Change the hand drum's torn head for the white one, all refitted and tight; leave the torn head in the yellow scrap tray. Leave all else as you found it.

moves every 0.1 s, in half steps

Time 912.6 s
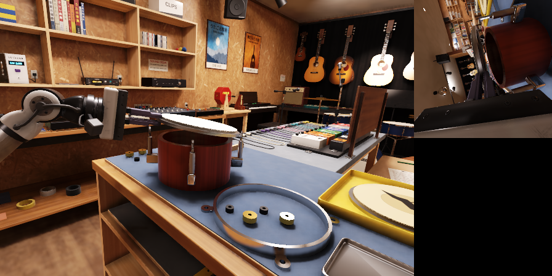C514 R473524387589517542484599493006e363572323

R503514500
R497516500500500500500
R494512497
R491506495e491502492
R490502496
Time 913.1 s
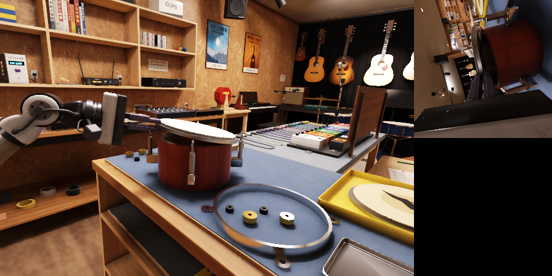C514 R472528386589518542484598493006e362573321

R490506496501500496500
R493512496503500494500
R494516497502500491500
R494518497504500490500
R494518497504500490500
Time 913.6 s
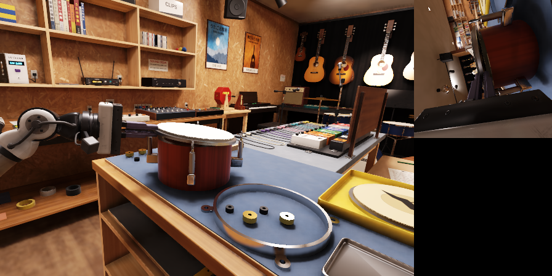C514 R471532385590510542491600496006e364579313

R494518497504500490500
R494518497505500491500
R496518499504500493500
R497516500502500491500
R497514500503500494500
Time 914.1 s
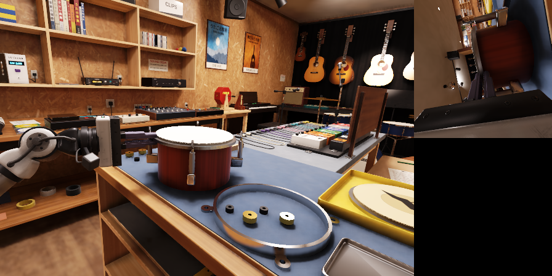C514 R471537385591501542500600500006e367585304

R499510501501500496500
R501510501501500496500
hold
R501502501
hold
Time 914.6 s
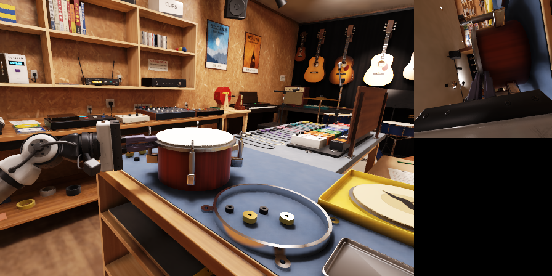C514 R471538386591499542501600501006e368586301

hold
hold
hold
hold
R500500500500500500516
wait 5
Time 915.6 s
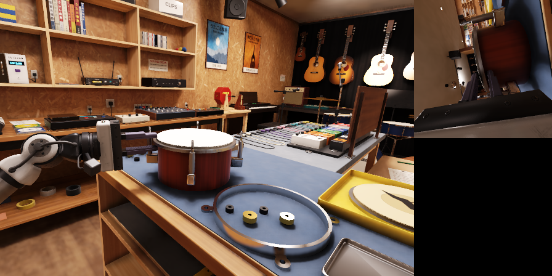C514 R471538386591499542501600501022e368586302

hold
hold
R485500492e492502488
R472500486499500501500e489504479
R474496484494498513500
R485494484484498529500
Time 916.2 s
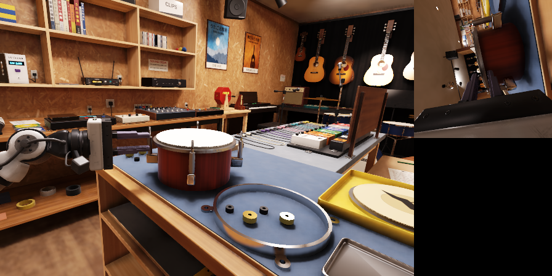C514 R466538383590506543494600497022e366586300

R496492483471496547500
R503488481463492561500e475408645
R508484480462490565500e507388661
R509484476460490564500
R520490464460490564500
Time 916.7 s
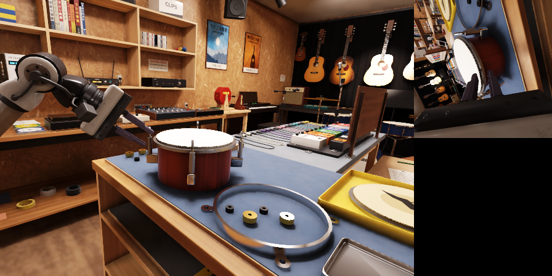C514 R467534377567565536446575463022e363561335

R536496446462490565500
R554506435468492555500e589366592
R565516432478494539500e569376563
R569524430483496528500e560386544
R571526432484496523500e567396531
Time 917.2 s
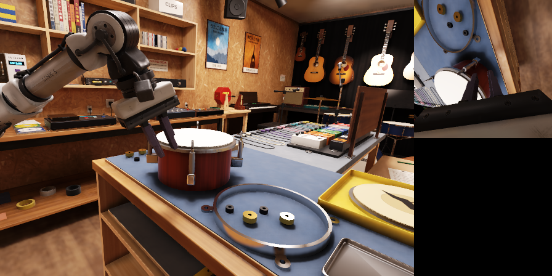C514 R484537359532593520425537445022e383525358

R572526433485496522500e584432517
R573524432487498520500e601458505
R573524429487498520500e599456498
R572524430487496520500e601460490
R571526435487496520500e608482480
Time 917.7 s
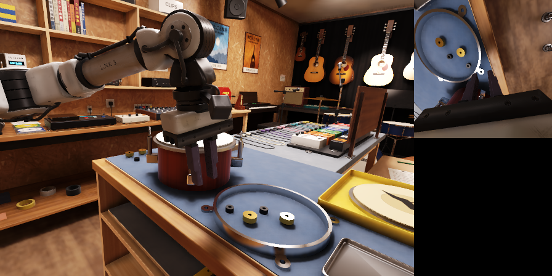C514 R504543341512599508422514439022e410509360

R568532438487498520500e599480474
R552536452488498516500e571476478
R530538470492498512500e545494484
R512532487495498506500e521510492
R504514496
